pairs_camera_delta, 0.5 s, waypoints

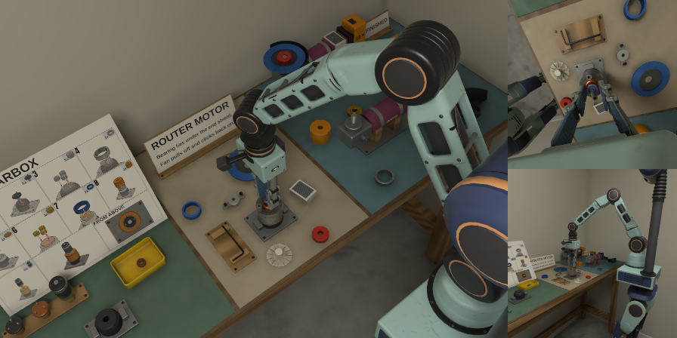R 31 60 1221, 10 59 80, -58 -62 53, 29. Base. Camera 1118, -10 -60 -80

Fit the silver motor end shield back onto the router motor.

position x=-13 y=-31 z=-33 rotation rx=+0.0 ry=+0.1 rz=+0.1 grip=+9 | base forward=+0 left=+0 turn_left=+0.0
